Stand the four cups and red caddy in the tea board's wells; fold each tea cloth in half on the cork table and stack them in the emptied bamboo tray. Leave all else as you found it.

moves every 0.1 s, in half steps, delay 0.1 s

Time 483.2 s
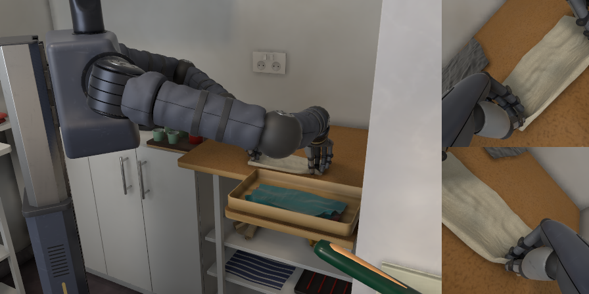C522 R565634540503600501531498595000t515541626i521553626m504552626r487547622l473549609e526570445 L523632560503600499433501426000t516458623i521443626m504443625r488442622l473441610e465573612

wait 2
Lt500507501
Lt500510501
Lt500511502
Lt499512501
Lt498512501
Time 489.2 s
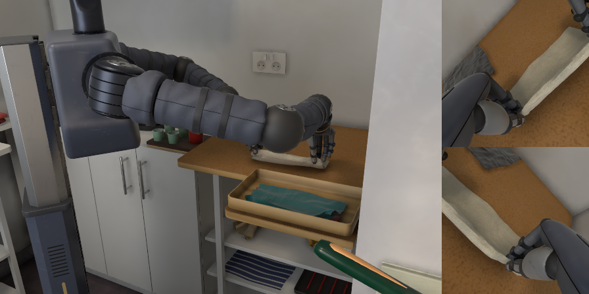C522 R567625542503600503530496595000t514542626i520554627m504552626r487547622l473549609e527566445 L525625563505600500431504427000t515459625i520446627m504448625r488453622l472451609e465569614

R504474506502500498500 L504474508500502498500
R504478504 L504478508
R504484504 L504484506
R502490504500502500500 L502490502
hold
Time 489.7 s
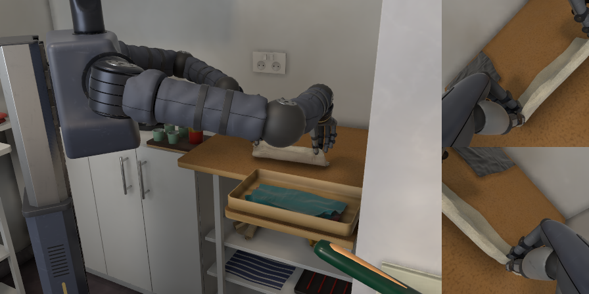C522 R568619543504600504531495595000t514542626i520554627m504552626r487547622l473549609e528564446 L526619565507600500430505428000t515459625i520446627m504448625r488453622l472451609e464566616

R500498500 L500498500
hold
hold
R500494500500500498500 L500494502
R502486500 L502486502500500498500
R504476502500502498500 L504476502
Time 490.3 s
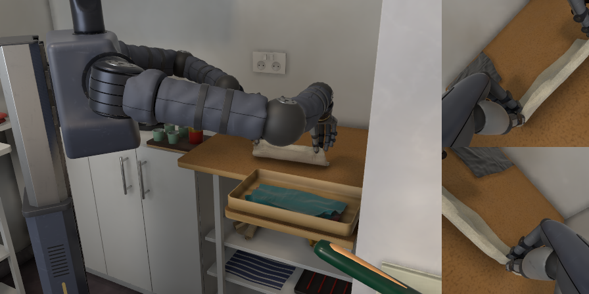C522 R568617543505600504531495595000t514542626i520554627m504551626r487547622l473549609e528563446 L526618565507600500431505428000t515459625i520446627m504448625r488453622l472451609e464566616

R504468502500502498500 L506468502498502498500
R506462502500502496500e504476500 L506460502498502496500
R508456500500502496500e504472498 L508456502498502496500
R508454494500502496500 L510454499498502496500
R511456489500504496500 L510454493498502496500
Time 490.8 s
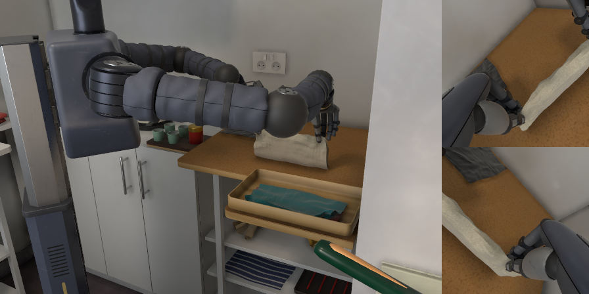C522 R570608544508600504533494594000t514542626i520554627m504551626r487547622l473549609e529558445 L528608566510600499430506429000t515459625i520446627m504448625r488453622l472451609e464561617

R513458483500504494500 L513458485498502494500e510474495
R513462477498504492500 L515460479498502494500e515476489
R511468471498506494500 L513466473498502496500
R510472466500504496500 L512470467498502496500
R508478460500504494500 L508478460498504496500
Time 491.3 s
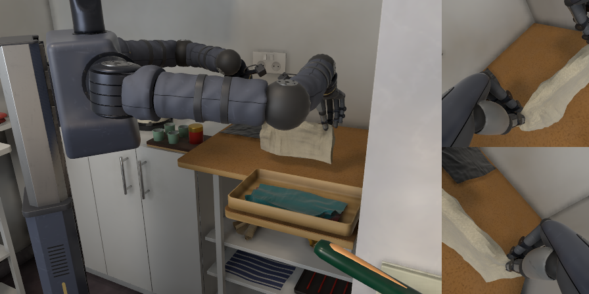C522 R574597538514599503537492593000t515542626i520554627m504551626r487547622l473549609e528553439 L532597560514599497429508430000t515459625i520446627m504448625r488453622l472451609e468556614

R506484456498504494500 L506484456498504496500
R502492454498504496500 L504490454496502496500
R500496454498504496500 L502494454496502496500
R500500454498502496500 L500500454496502496500
R500500454498502496500e486494459 L500502452498502496500e519498471
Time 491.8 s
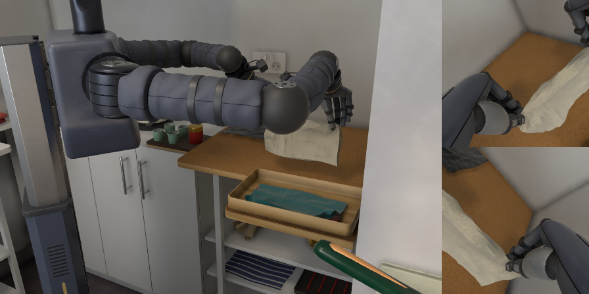C522 R575594525519598502540491591000t515542626i520554627m504551626r487547622l473549609e525553428 L534594548518598494427509432000t515459625i520446627m504448625r488453622l472451609e474557606

R500502452498502496500e484492459 L500502452498502496500
R500500452500502496500 L498500452498502496500
R500500454500504496500 L498500452496502498500
R500500456 L500500454496502498500
R498502460498502498500 L500500460498502496500
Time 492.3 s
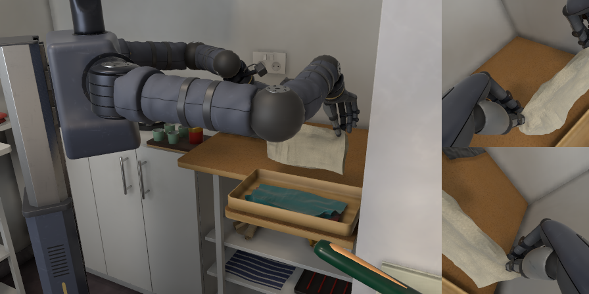C522 R576595513523597501541490590000t515542626i520554627m504551626r487547622l473549609e520552418 L534594535521597491426510433000t515459625i520446627m504448625r488453622l472451609e479557597

R500502464498502498500 L500500466
R499500474498502498500 L499502474498502498500
R501500482 L499502484
L498500492
Li500514495
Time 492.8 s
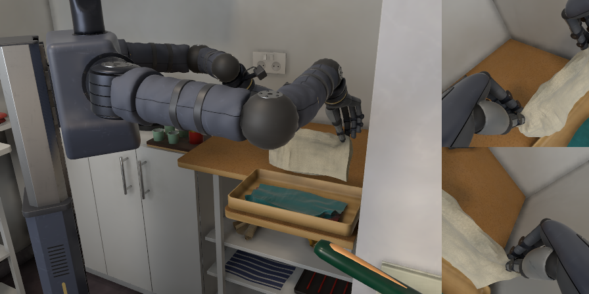C522 R576595505524597499543490590000t515542626i520554627m504551626r487547622l473549609e518552413 L534595527523597490425511434000t515459625i520446627m504448625r488453622l472451609e481558592

hold
hold
hold
hold
hold
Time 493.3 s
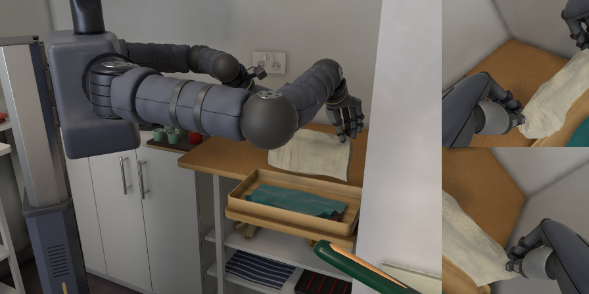C522 R576595505524597499542490590000t515542626i520554627m504551626r487547622l473549609e518552413 L534594527523597490425511434000t515459625i521447627m504448625r488453622l472451609e481558592

R498498500500500498500
hold
hold
R500500500
hold
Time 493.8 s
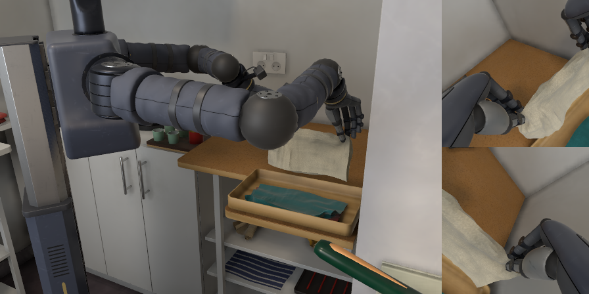C522 R576595505525597499542490590000t515542626i520554627m504551626r487547622l473549609e518552413 L534594527523597490425511434000t515459625i521447627m504448625r488453622l472451609e481558592

hold
hold
hold
hold
hold
R500500500502498502500 L500500500502498502500e504482494
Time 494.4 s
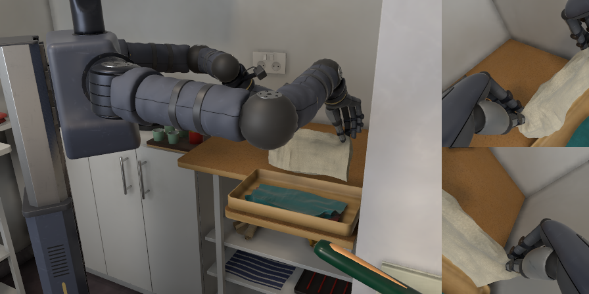C522 R576595505525597499542490590000t515542626i520554627m504551626r487547622l473549609e518552413 L534594527523597490425511434000t515459625i521447627m504448625r488453622l472451609e481558592

R502502498502494502500 L502502498504496504500e506476490
R504502496502492504500 L502502496508496504500e509476482
R504502494504490504500 L502504496512496507500e511474475
R504504496506488506500 L502504496512494509500
R506504496506488506500 L502504496512494509500e509480474
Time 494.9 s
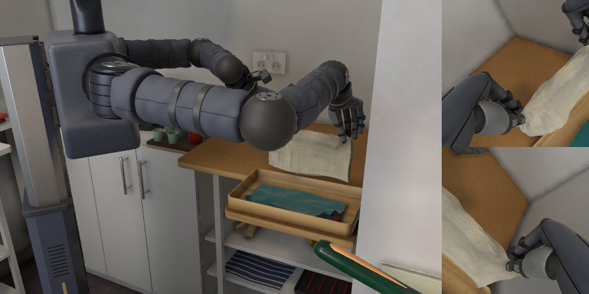C522 R576596504521598504535489593000t515542626i520554627m504551626r487547622l473549609e517553412 L535596527517598498428512432000t515458625i521447627m504448625r488453622l472451609e484552587

R504502498504490504500 L502502498508496506500e507474480
R502500498502492502500 L500502500506496504500
L500502500e504490492
hold
hold
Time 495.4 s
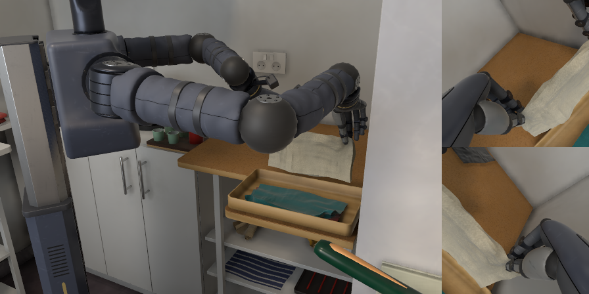C522 R577596504518598507530487595000t514542626i520554627m504551626r487547622l473549609e517553413 L535596527514599504429512430000t515458625i521446627m504448625r488453622l472451609e485548584

hold
R500500500
hold
hold
hold
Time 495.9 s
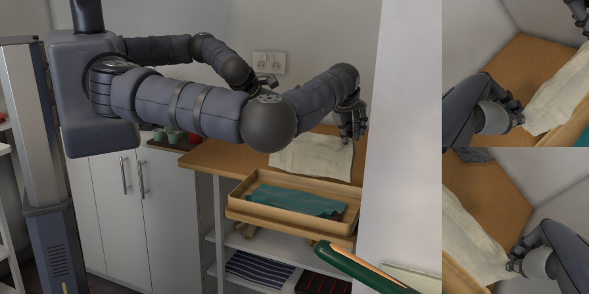C522 R577596504518598507530488594000t514542626i520554627m504551626r487547622l473549609e517553413 L535596527514599503429512430000t515458625i521446627m504448625r488453622l472451609e485548584

hold
hold
R498504500 L498504500
R498510498 L498510498
R498518496502500498500 L498518496
R498524494 L496522494502500498500
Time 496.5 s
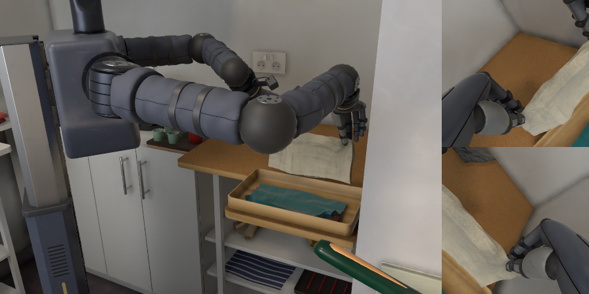C522 R577597504518598507530487594000t514542626i520554627m504551626r487547622l473549609e517554412 L535598526514599503429512430000t515458625i521446627m504448625r488453622l472451609e485549583

R495528488 L493526490
R491528484502500500500 L491528484
R487522477 L487524477
R485518473 L485518473
R484514469 L483514471
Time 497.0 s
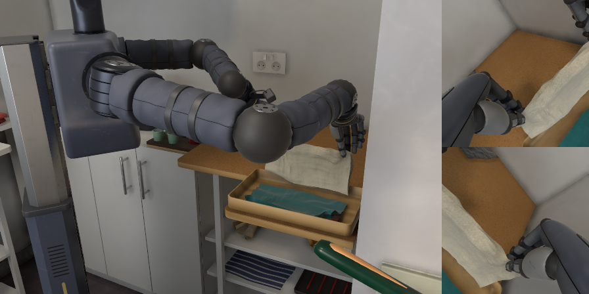C522 R575604500519598509530486594000t514542626i520554626m504551626r487547622l473549609e514556408 L533604523515599504429513431000t515458625i521446627m504448625r488453622l472451609e486553580

R484514469 L484514469
R485512471 L484512469e506502470
R485512471e481494477 L484512469
R484514469 L485514471
R483516471498502500500 L483516471
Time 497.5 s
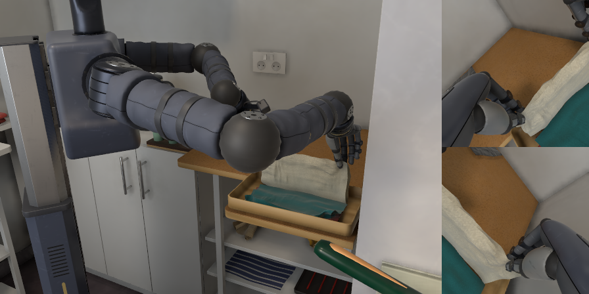C522 R571608491519598509530486594000t514542626i520554626m504551626r487547622l473549609e508556400 L528608514515599504429514431000t515458625i521446627m504448625r488453622l472451609e487555571

R483520473 L483518473498502500500
R485518473498502500500 L485518475496502500500e497534486
R487520475498502500500 L487520475494502500500e495544486
R487522477496504500500 L487522475494502500500e495538488
R487524477494504500500 L487524477494502498500
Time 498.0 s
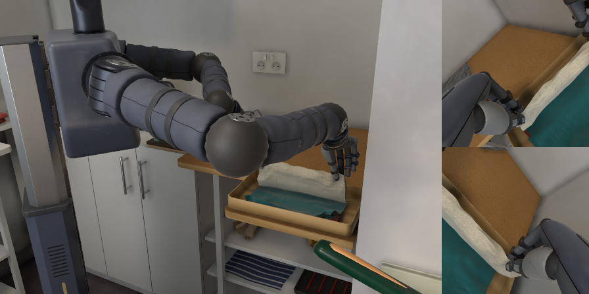C522 R567613484519598507532487594000t514542626i520554627m504551626r487547622l473549609e503556395 L525613506515599501428511431000t515458625i521446627m504448625r488453622l472451609e486564567

R489526479494506498500 L487526479492502498500e492536496
R489528481494506498500 L487528481490502499500e490542499
R489528481492506498500 L489530483488502499500e488544501
R491528482490508499500 L491528484488502499500e486544503
R491528484490508499500 L491528486488502499500e484546503
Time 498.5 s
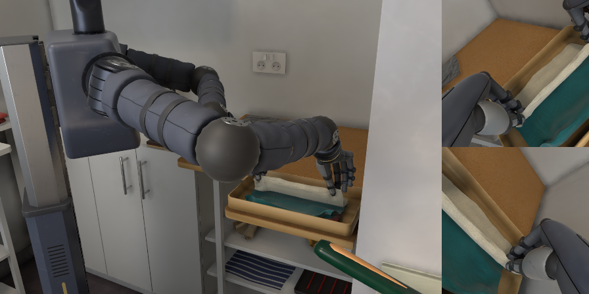C522 R564621478521598499537493593000t515542626i520554627m504551626r487547622l473549609e501556393 L521621500516598492427506432000t515458625i521447627m504448625r488453622l472451609e484574566

R491524486492506500500 L491526488490502499500e486538503
R493520490492504500500 L493520490490502501500e492522504
R494516492494504500500 L494514492
R496512496496502500500 L496510494496500500500
hold
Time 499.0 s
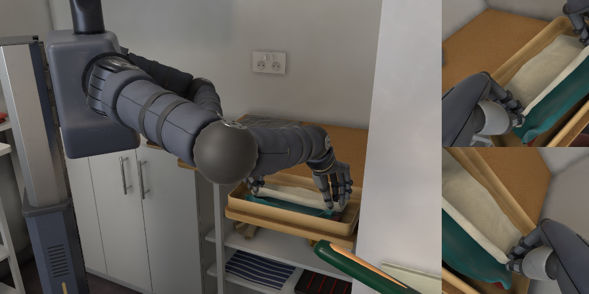C522 R562626474521597492542499591000t515542626i520554627m504552626r487547622l473549609e500557393 L520627497515598484426501433000t515458625i521447627m504448625r488453622l472451609e481580567

L500500500498500500500
L500500502
R500500500
hold
R498500496496500502500 L498500498498500502500
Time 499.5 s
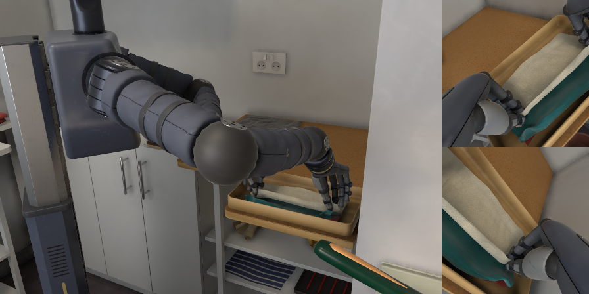C522 R562627474521597491542499591000t515542626i520554627m504552626r487547622l473549609e500557393 L520627497515597483426500432000t515458625i521447627m504448625r488453622l472451609e481581567

R496502494494500504500 L496502494496500504500
R496502496494500504500 L496504494496500506500
R496504496494500502500 L496502494496500506500
R498502496
hold
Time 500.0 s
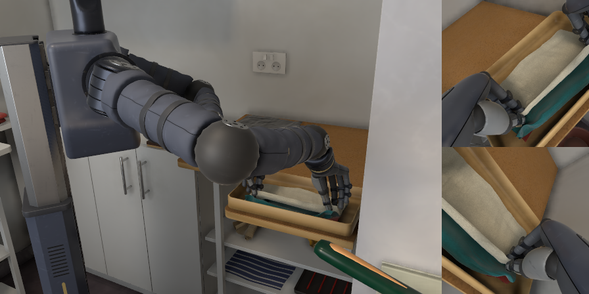C522 R561628473519597486542504591000t515542626i520554627m504552626r487547622l473549609e501557393 L519627495512597480426495433000t515458625i521446627m504448625r488453622l472451609e481582567

L500500500
hold
Rt502522492 Lt502480492
Rt502515494i500489496m500497497r500503500l499503500 L498500500t502487495i499509497m500502499r500496500l500497500
R498500498498500502500t501501498i501499499m500504499r500509500l499509501 L498500498500500502500t501499498i500498500m500495500r500491500l500493500
R498500496t500492499i500509500m500509499r500514501l499512500 L496500496498500502500t500508499i500491500m500491500r500488500l500487500
R498500494496500502500t500491499i500509499m500509500r500511500l500511500 L496500494496500502500t500509499i500492498m500491500l500491500
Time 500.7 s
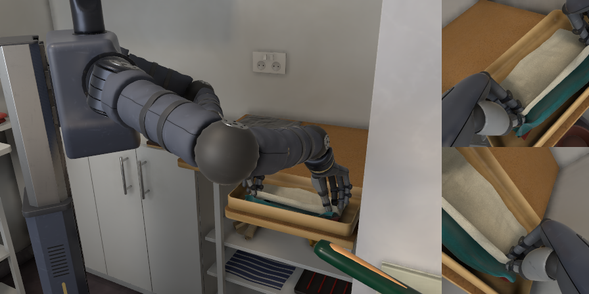C522 R561628472518597485542506591000t515541625i521554626m504554625r487553622l472555610e501557393 L519628495511597480426494432000t515459624i521445627m504446625r488447622l472446609e481582566

R496500492496500502500t500491499i500507499 L494500494496500504500t500509500r500493500l500493500
R496498492496500502500t500496500i500502499m500502500 L494500494498500504500t500504500i500498499
R496498492494500502500 L494498494498500504500
R496498494494500502500i500499500 L494498494496500504500
R498498496496500504500 L496498494496500504500
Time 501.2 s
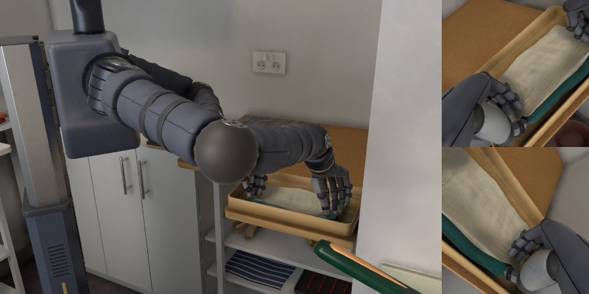C522 R560628470517597481541510590015t515532624i521562625m504561625r487562622l472563610e500557393 L517627493508597477427490433015t515468624i521438625m504439625r488438622l472437609e480583566

R498498496496500502500 L498498496498500504500
R498498496 L498498498498500502500
R498498496498500502500 L498498498498500502500
hold
L498500500
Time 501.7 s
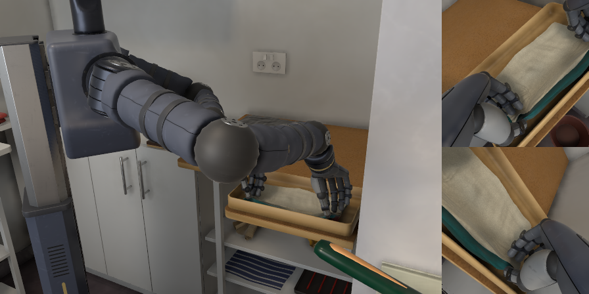C522 R560627468515596479541514590014t515532625i521561625m504561625r487562622l472563610e501557393 L517627492505596474427486433015t515468624i521438625m504439625r488438622l472437609e480583566

hold
hold
R500490502 L500488502
R500480502 L502474504
R502466506502500498500 L503456510502500498500e514466509
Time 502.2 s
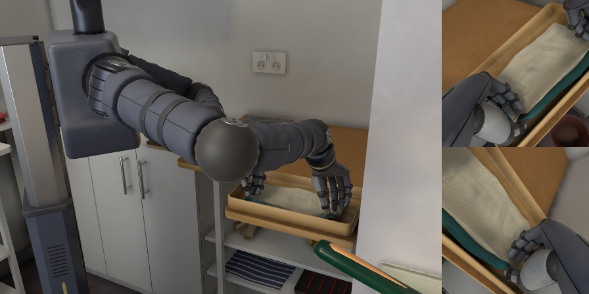C522 R560625469515596478541514590014t515532625i521561625m504561625r487562622l472563610e501556393 L517624492505596474427486433015t515468624i521438625m504439625r488438622l472437609e481582566

R505456510 L505444518502500496500e521442517
R509448520506500498500 L510436535506502492500e525422529
R512444531508500496500 L517434551510500491500e520420537
R514446541510500495500 L523438561510500491500e512424547
R516450545510500495500 L525448565508502492500e503430556
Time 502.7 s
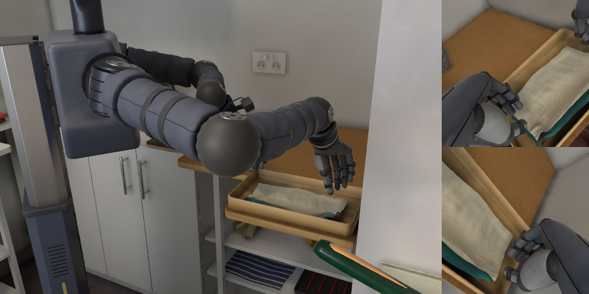C522 R563612475518597485541507591014t515532625i521561625m504561625r487562622l472563610e502554394 L520608503512597481426496433015t515468624i521438625m504439625r488438622l472437609e485563575

R520458549508500496500 L531466570508506494500e495450560
R521464553508502496500 L536484572508510498500e487470565
R521476555508506498500 L540496576508512502500e483478565
R519488555508512502500 L542502578508514502500
R521498557508516506500 L542504580506514502500
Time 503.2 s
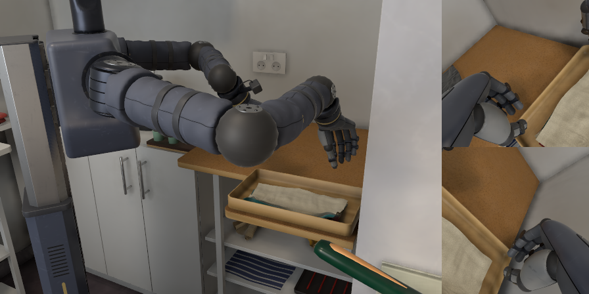C522 R568604490519598491546499589014t515532625i521561625m504561625r487562622l472563610e510554403 L530604523511598487420501440015t515468624i521438625m504439625r488438622l472437609e482554592

R523502561506516506500 L544504580506514502500
R523504563506516506500 L544504580508514502500e471500557
R523504563506516506500e535500554 L544504578508514502500
R525504563506516504500 L542504578506514502500
R525504565506516504500 L542502578506512502500
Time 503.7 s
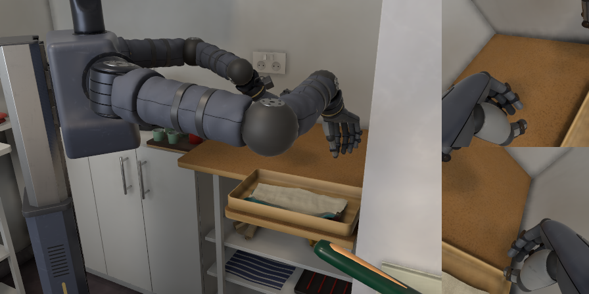C522 R574604507511599494559498581014t515532625i521561625m504561625r487562622l472563610e520556418 L542605545507599492413502451015t515468624i521438625m504439625r488438622l472437609e474553606

R523504565506516506500 L542504578506512502500
R523504565506516506500 L542504578508514502500
R523506563506516504500 L542504578508514502500
R523504561506514504500 L542504576506514502500
R519502555506514504500 L537502570506512502500e487494515
